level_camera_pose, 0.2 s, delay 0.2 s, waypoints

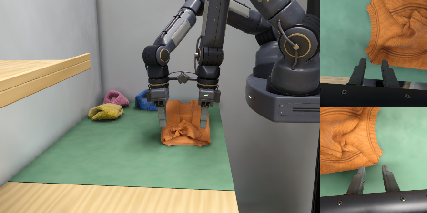R 4 334 1088, 9 100 -1, -12 0 -99, 32. L 137 335 1072, -8 100 1, 12 0 99, 30. Base. Camera 1192, 0 25 97, 100 2 0
R501584522509600499488500401032 L534584518492600501512500599030 B500500500

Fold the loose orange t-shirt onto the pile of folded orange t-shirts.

R501587522509600499487500401032 L535587518
